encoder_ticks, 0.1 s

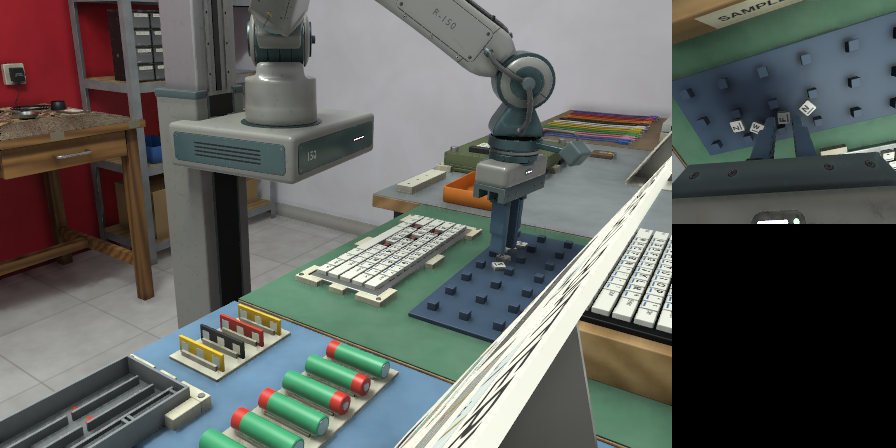R joints -123 -63 -126 96 -61 55 38, 565 -197 34, 0 1 -100, -29 -96 -1, 20. Torso joints 523. Base. Camera 712 -972 324, -45 83 -33, 88 48 1
648,1326,613,3143,1352,2672,2480,20,523,0,0,2048

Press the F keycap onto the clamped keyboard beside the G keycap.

646,1321,609,3142,1347,2667,2482,20,523,0,0,2048
